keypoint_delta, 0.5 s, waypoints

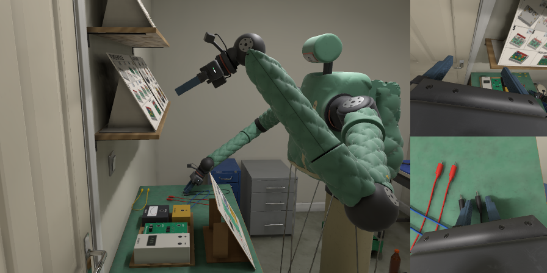R -114 775 1893, -63 77 -13, -21 0 98, 31. L -58 70 941, -85 50 15, 15 -4 99, 110. Base. Camera 793, 0 22 98, 100 0 0

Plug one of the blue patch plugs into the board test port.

R500503500493500529505500470 L501500500499499500499500500 B500500500
